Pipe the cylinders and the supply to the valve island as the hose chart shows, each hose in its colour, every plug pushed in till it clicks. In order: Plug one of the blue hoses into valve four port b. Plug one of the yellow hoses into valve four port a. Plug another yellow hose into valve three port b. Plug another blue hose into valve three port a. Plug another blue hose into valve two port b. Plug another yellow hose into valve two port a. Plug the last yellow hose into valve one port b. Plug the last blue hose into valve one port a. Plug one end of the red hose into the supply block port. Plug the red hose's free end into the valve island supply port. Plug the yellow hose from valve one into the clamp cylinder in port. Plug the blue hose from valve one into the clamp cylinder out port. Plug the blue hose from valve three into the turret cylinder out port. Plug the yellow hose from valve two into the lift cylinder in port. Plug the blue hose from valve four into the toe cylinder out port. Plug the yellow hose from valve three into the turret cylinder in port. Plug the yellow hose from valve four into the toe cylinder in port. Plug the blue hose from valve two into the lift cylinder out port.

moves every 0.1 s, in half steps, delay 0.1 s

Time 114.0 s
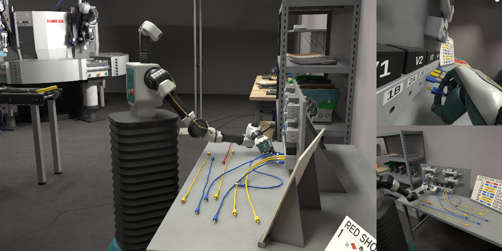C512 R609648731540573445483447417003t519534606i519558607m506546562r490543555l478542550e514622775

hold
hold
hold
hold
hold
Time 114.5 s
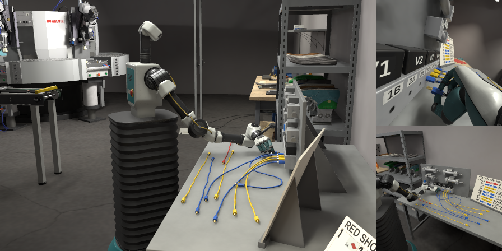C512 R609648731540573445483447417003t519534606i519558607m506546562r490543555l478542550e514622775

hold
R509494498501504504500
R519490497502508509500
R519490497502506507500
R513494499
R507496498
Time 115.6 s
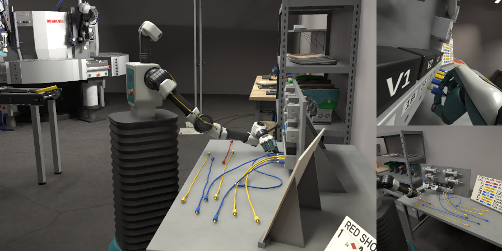C512 R614648730535576445482447417003t519534606i519558607m506546562r490543555l478542550e522616779

hold
hold
hold
R496494499
hold
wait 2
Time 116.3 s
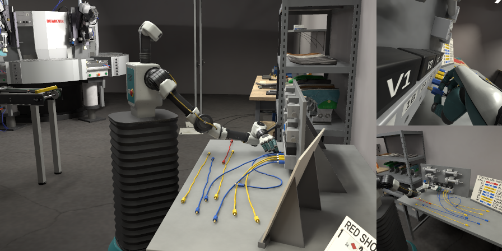C512 R614647730535576445483447417003t519534606i519558608m506546562r490543555l478542550e522616779

R498492501t500506496i501494497m500499501r499500501l500500501
R500490502t500505497i500496498
R500490502t500503498i500497499
R502492500
Rt501502498i500497499m500500501r500499501l501500501
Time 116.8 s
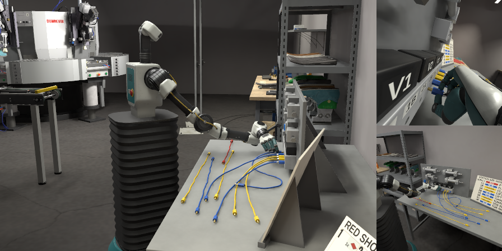C512 R614647730535576445483447417003t518534606i518559608m507545563r489543556l478542551e522616779

Rm500500502
Rr500499501l501499501
hold
Rt501504498i501495498m500500501r500500501
R500496500t502510494i502489494l500500501
R504496499t503517489i504483489
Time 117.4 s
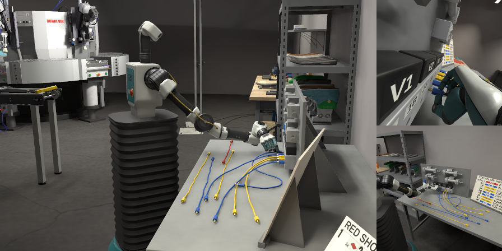C512 R615647730535576445483447417003t518534606i518559608m506545565r490542558l478541552e522615779

R508494500t503520488i504481488m500500499r500500499l500501500
R512494501t503521487l500501499
R512494501m500500498r500501498l500501498
R514494502i504481489
R516492500t505520488
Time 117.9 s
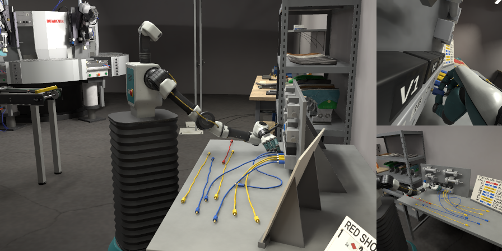C512 R616647730534576444482447417001t517535605i519557607m507545564r490542557l478542552e525613781

R518494501
R520494501
R518494501t505519489i505480487
hold
R512492501
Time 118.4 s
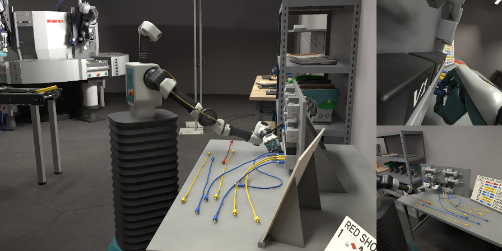C512 R618647730534576444482447417001t515536605i518558608m507545563r490543556l478542551e528609782

hold
hold
R502494500
R492496500
R487496501
R487496503
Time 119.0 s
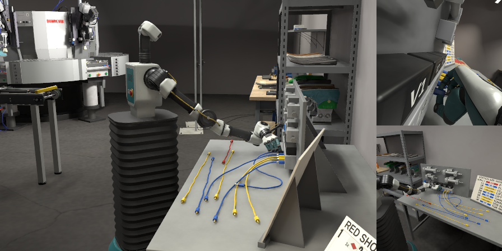C512 R618647730535575445482447417001t515535605i518557608m507545563r490543556l478542551e527611781

Rt503517490i504482488
Rt502514492i503485490m500501499r500500499
Rt503516491i504483489
Rt503518489i504481487
Rt502515492i503485490
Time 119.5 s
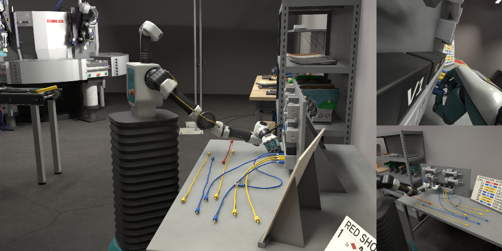C512 R618647730535576445483447417002t517535606i518557608m506546562r490543555l478542551e525613780

R496496501t500505497i501494497
R498496500t500499500i501501500
R498496500t500497500i500503500
Rt500495500i500505500
Rt500491500i499509499m500499505r500497503l501498504
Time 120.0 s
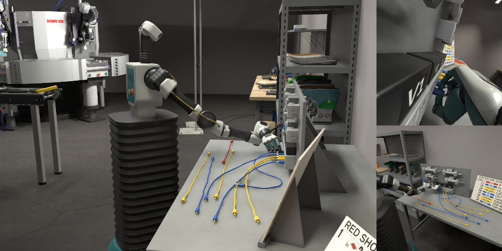C512 R618647730535576444482447417005t516532606i519560608m506546562r490543555l478542551e526612781

Rt501491501i499507499m500498507r500498506l500499503
Rt501498501i499503500m500499506r500499505l501498505
Rm500500506r500500503l500500503
Ri500499500m500500505r500500502l500500503
Rr500500502l500500502
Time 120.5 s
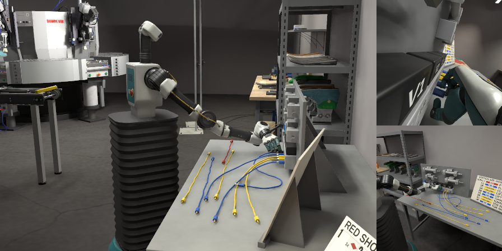C512 R618647730535576445482447417014t517526607i517567608m507544571r490541561l478540556e526612781

R497496503t500501500r500500502
R498496501m500500503r500500502l501500501
Rr500500502l501500501
Rm499500502r500500502
Rm499500502
R490490506502498500500l500499501
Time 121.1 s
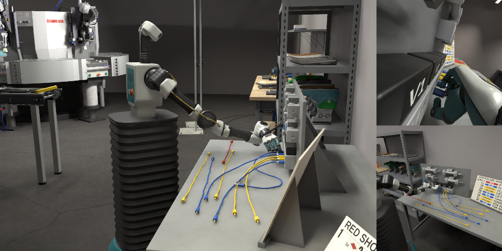C512 R618647730535576445483447417013t517527607i518566608m506544574r490541565l479540559e526612781

R481482518505494503500
R474468529511490507500m500500499
R473456532512486509500
R479446536516482510500
R486438538519478513500
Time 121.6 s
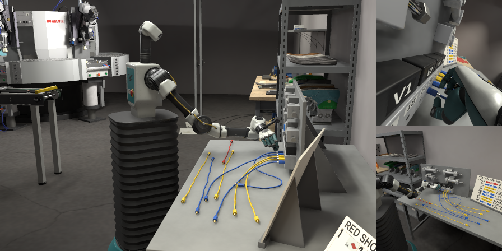C512 R613641736535582454493453412013t517527607i518566608m506543575r490541566l478539560e517620776

R490436541519472515500
R490444541519470515500
R485456544517468513500
R481466551517468513500
R476480556515466512500
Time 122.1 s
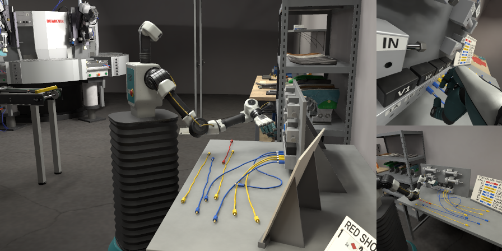C512 R610628748533592477521469407013t517527607i518566608m506543574r490541566l478539560e514621770

R471486557515466512500
R465494557514466510500
R462498560514464510500
R460504562514464510500
R458506561513464507500
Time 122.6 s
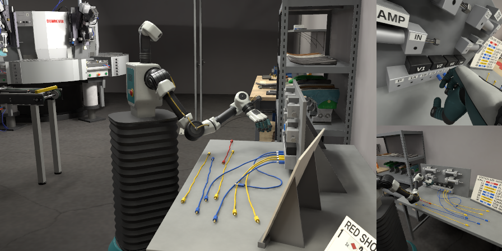C512 R603627762528596497549483415013t517527607i518566608m506543574r490541566l478539560e509623766

R453512562513464507500
R452516560511464507500
R448522557511462505500
R446528557511462505500
R444532552510462502500
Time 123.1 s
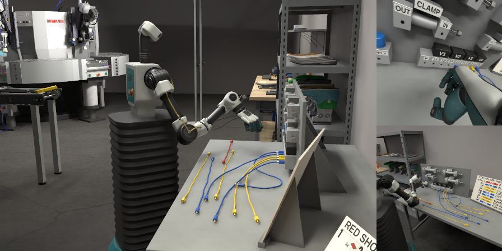C512 R591631778520597515576495435013t517527607i518566608m506543574r490541566l478539560e498627760

R442538551510462502500
R438542550510462502500
R435542552510462501500
R432540555511462499500
R431538559511462499500
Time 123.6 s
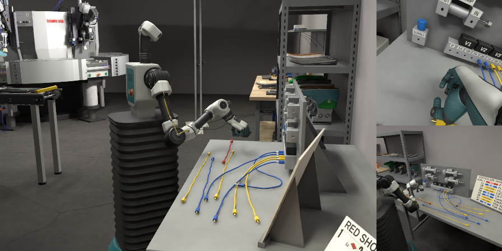C512 R575642792510595528593500464013t517527607i518566608m506543574r490541566l478539560e482629751

R432532565509462498500
R435522568509466498500
R450512558507474498500
R476504529
hold
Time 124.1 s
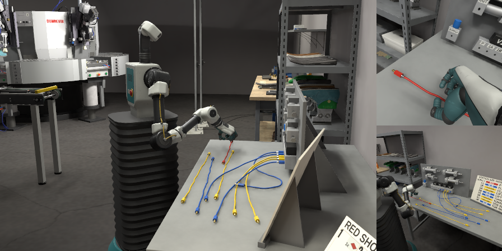C512 R558649808502593537600500494013t517527607i518566608m506543574r490541566l478539560e465634758

R502498500
hold
B502499495
B507496481
B514491463
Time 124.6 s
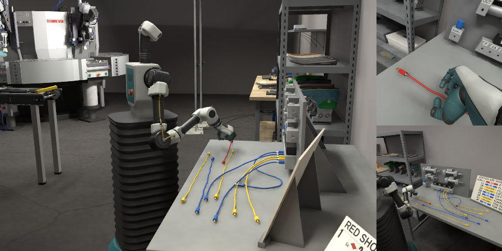C512 R557649807502593537600500494013t517527607i518566608m506543574r490541566l478539560e464634757

B519488450
B520487446
B518488451
B513491465
B506496484
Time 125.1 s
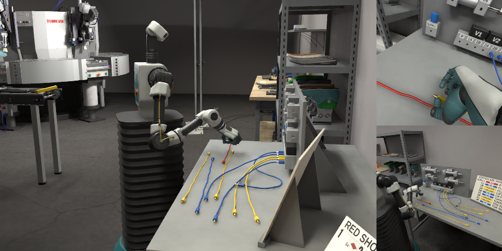C512 R563650787508593537598500478013t517527607i518566608m506543574r490541566l478539560e462634753

hold
hold
hold
hold
hold
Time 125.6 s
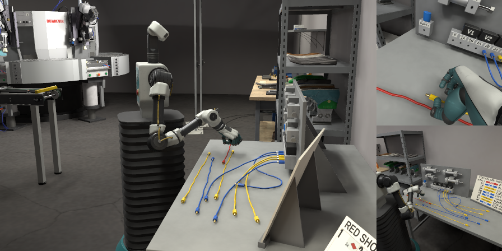C512 R563649783509593536597500476013t517527607i518566608m506543574r490541566l478539560e462634752

hold
hold
hold
R499518504
R501540502
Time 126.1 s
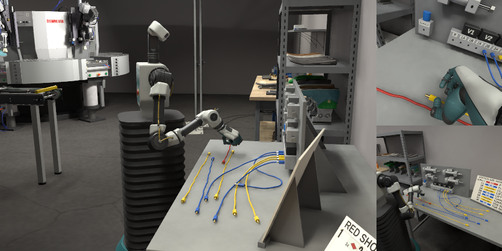C512 R563649783509593536597500476013t517527607i518566608m506543574r490541566l478539560e462634752

R501552502
R500546502
R500538502
R500526502
R500514502
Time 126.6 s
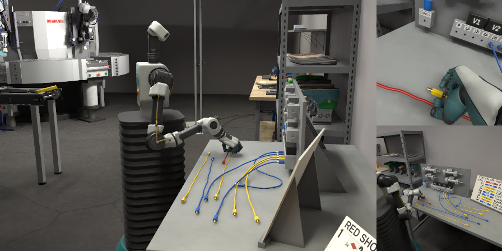C512 R563661783509593536597500476013t517527607i518566608m506543574r490541566l478539560e458636757

R500508502
hold
hold
R499506504t497488502i498512500
R497506503t496486501
R493506504t496483501
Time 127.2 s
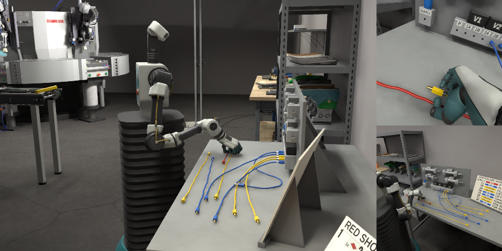C512 R563662783509593536597500476015t518527605i517569608m506543574r490541566l478539560e458636757

R488506505t497486501
R486506507
R484508504t497492499
R486508505t498494498
R489508503t498496498
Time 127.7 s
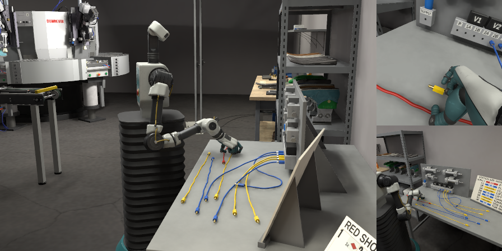C512 R561661784509593536597500476034t516512608i516578608m506543574r490541566l478539560e456636758

R491508504
R491506504t498498498
R493500502t498499498
R495494503t498499497
Rt499500497
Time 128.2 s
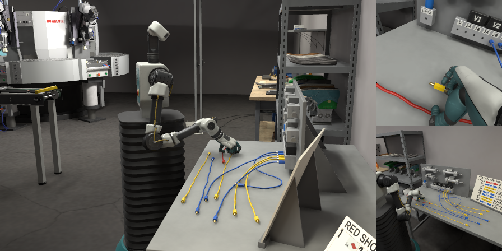C512 R560661784508593536597501476034t515512608i516578608m506543574r490541566l478539560e455636758

hold
Rt500500498
Rt501499498
Rt501499498
hold
R502498500t501499498
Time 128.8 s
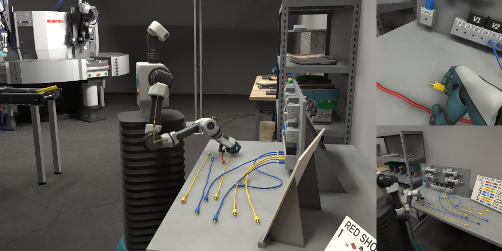C512 R559661784509593536597500476031t515515607i516578608m506543574r490541566l478539560e454636758

R504500501
Rt501500499
hold
hold
Rt500499500
R501498502t501509500i501491500
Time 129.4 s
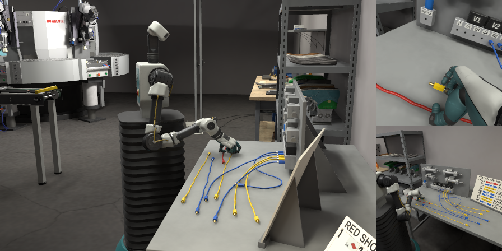C512 R560661784509593536597500476030t516516607i516578608m506543574r490541566l478539560e455635758

R504496501t501512500i501488500
R506496501i501489500
R508498500
R508498500t500497499i501497498m500500499
R510498501t499493500i500499500m501500500
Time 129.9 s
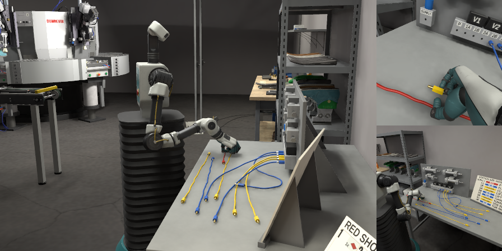C512 R561661784509593536597500476012t517527607i517566608m506543574r490541566l478539560e456636757

R508500500t500500499
R508504500t501503500m500500501
R508506500t501504500
R506508501t500504499i501494498m500500499l501500499
R504510501t500502500i500500499m500501500l501500500
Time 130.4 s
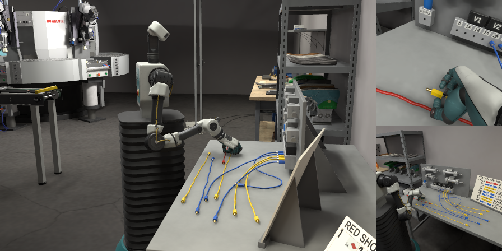C512 R563662783509593536597500476013t517526607i517566608m506543574r490541566l478539560e458636757

Rt500503500i500501500
hold
hold
Rt499501499i500495500
Rt499500500
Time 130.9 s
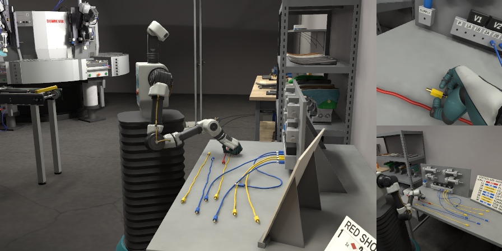C512 R563662783509593537597500476013t518527607i518565608m506544574r490541566l479539559e458636757

Ri501495500
Ri501495500
Ri501495500
Ri500495500
Ri500495500
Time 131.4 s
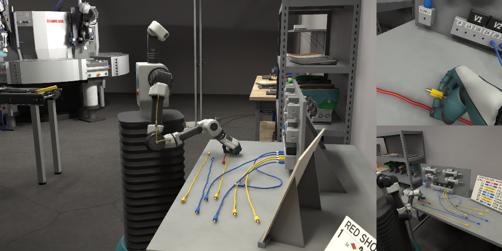C512 R563662783509593537597500476009t518527607i519557608m506544574r490541566l479539559e458636757

Ri500497500
R501508502t499508497i501494496m500500499l500500499
Rt501517493i503487491m500500497r500500497l500500498
Rt501523489i504482486m500500497l500500497
Rt501522489i504481486m500500497r500500497
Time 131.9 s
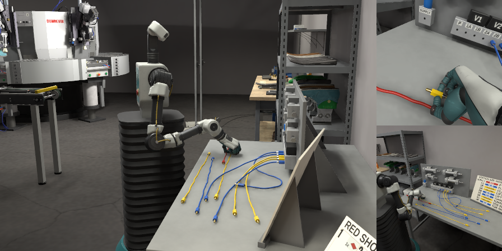C512 R563662783509593537597500476003t519531606i519555607m506544572r490541563l479539557e458636757

Ri505480486m500500497r500500497l501501497
Rt501521488m500500497
Rt501521487i504479486m500500497r500500497l501501498
R501508502t501519489i504481488m500500497r500501497l500500498
R501502502t500516491i503483490m500500497l500500498
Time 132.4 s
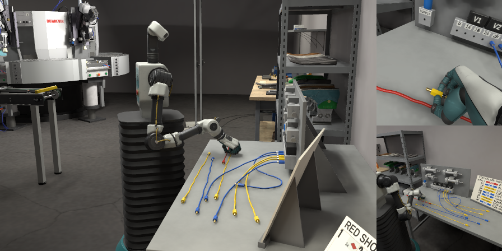C512 R563662783510593536597499476003t519532607i519555608m506544568r490541560l479540554e458636757

R501494502
R501484502t500513492i503484491r500501499l500501499
R501472502
R502458500t501514491i503484489l500501500
R505452495t500511493i503486491m500501499r499501499l500501500
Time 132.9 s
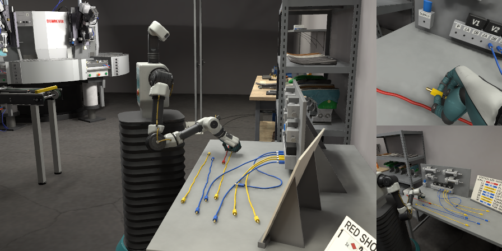C512 R564658783509593536597500476002t519533607i518555610m506544565r490542558l479541552e459635756

R511446490t500509494i503487492m500501498l500501499
R519444482r500501499
R531440469
R542440455
R554448442
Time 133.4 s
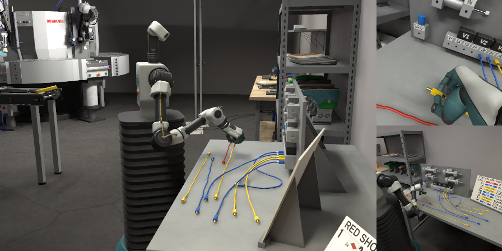C512 R569644777509593536597500476002t519533607i518555610m507545563r490543557l478542551e468629741

R559460437498504500500
R551476445495514497500t500511494i503486491r500500499
R541488459491526494500t500509495i503487492m500500499
R530498471490532491500t500510494i503486491
R525502475488536489500t500511493
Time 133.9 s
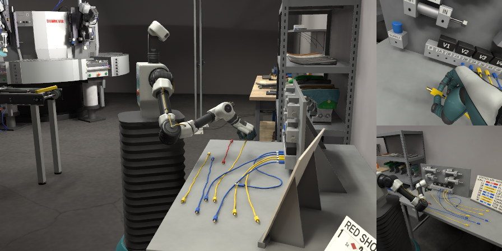C512 R582637762516594531593496464002t519533607i518555610m507545563r490543556l478542551e479614724

R520504478486536490500t500513492i504484489
R519506480486536490500t500515491i504482487
R517508482486536490500t501517489i505480485
R517508484488536491500t501519487i505478483
R516508486488538491500t501521486i505477482
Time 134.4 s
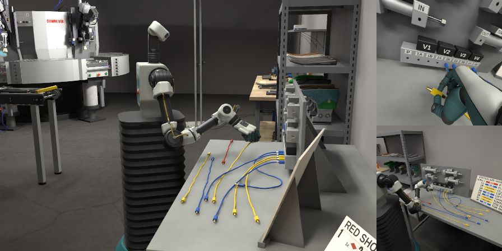C512 R589639755533594512574482435002t519533607i518555610m507545562r490543556l478542551e483632750

R516508487486538490500
R516508487486536490500t501520487
R518508488486536490500
R518508488488536491500t501518488i505478483
R519508490488534491500t501520487i505477482
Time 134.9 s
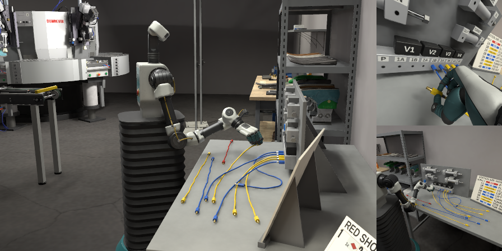C512 R593641751540591491550470419002t519533607i519555610m507545562r490543556l478542551e487636765

R519508490488536491500t500518489i505479484
R519508490488536491500t500513492i504482488m500501499r499501499l500500499
R519508488488536491500t499508495i503486491
R521510489486534490500
R523510489488536491500m500499501
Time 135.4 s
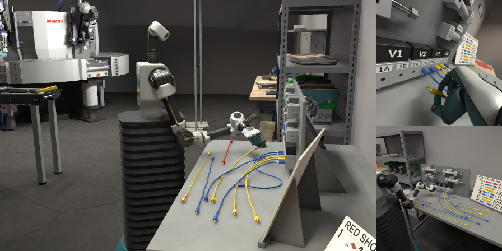C512 R599644746541585468519458411003t519533607i518555610m507546562r490544555l478542550e496635777

R525508490488536491500
R530508489488536491500
R534512490488532491500
R540512488491524494500
R540510489495516495500
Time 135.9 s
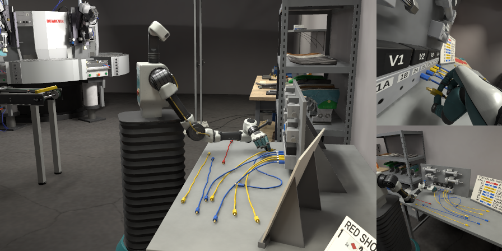C512 R608648742534577446486447416002t519533607i518555610m507545562r489544555l478542550e515626784

R522504493499508498500t499509494l501500501
Rt499511493i503485489
R496496501t499509495i503486491
hold
hold
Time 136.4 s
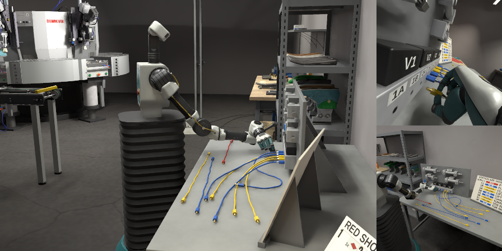C512 R611649741533576444483447417002t518533607i519555610m507545563r489544555l478542551e520622785

hold
R498496501
R496496501
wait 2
R498494501
hold
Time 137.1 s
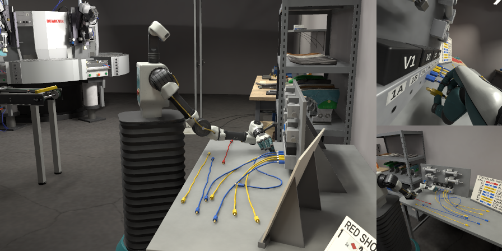C512 R611649741533576445483447417002t518533607i518555610m507545563r489544555l478542551e520623785

R504490499
R515484498
R519482497
R515488498
R509496498
R506496500
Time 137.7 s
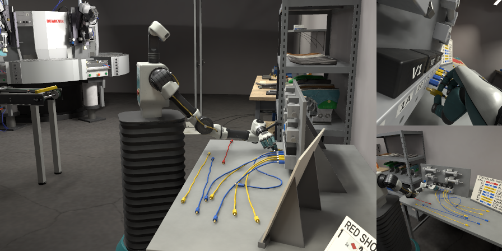C512 R615647740533576444483447417002t518533607i518555610m507545563r489544555l478542551e523620785

R504496501
hold
hold
Ri503486490
hold
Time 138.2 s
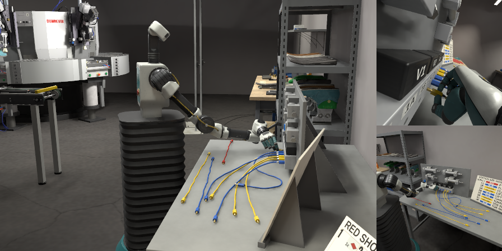C512 R616647740533576444483447417003t518533607i518555610m507545563r489544555l478542551e524618785

Rt500510494i503485490
Rt501511494i504484489
Rt501513492i504482487r500499500
R499492504t500509494i503486490m500501499r500500499l500500499
R499488506t500506496i503488492
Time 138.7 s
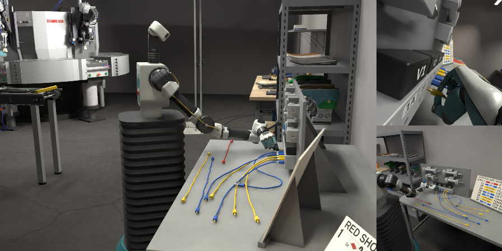C512 R616647740533576445483447417002t518533607i518555610m507545562r490543556l478542551e524618785

R500486506i503489492
R503488505i503489493m500500501r500500501l500500501
Rt500506496
hold
Rt500505497l501500500
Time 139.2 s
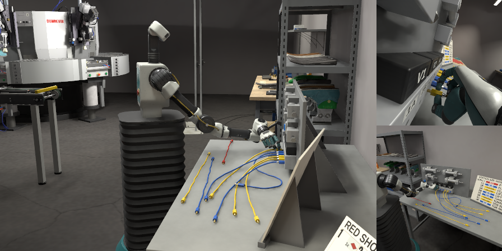C512 R616645740533576444482447417004t518532608i526556611m507546562r490543556l477542551e525618785

Rt501505496
Rt502505497i493490493
hold
R501498504t503510494i496485489m500499502r500499501l501499501
R502496500t504516490i502480485
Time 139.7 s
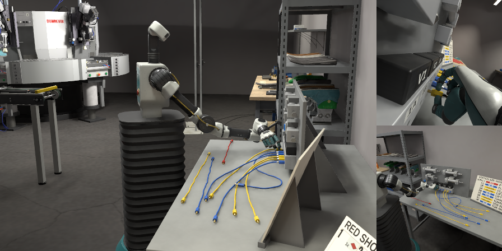C512 R617645741533576444483447417004t517532608i522556610m507546563r490543556l478542551e525618786

R504494499t503514492i502483488m500499500
R506494500t503512493i503486491m500500499r500501499l500501500
R508494500t504514491i504484489
R508494500t504516490i504482487
Rt504518489i505480486
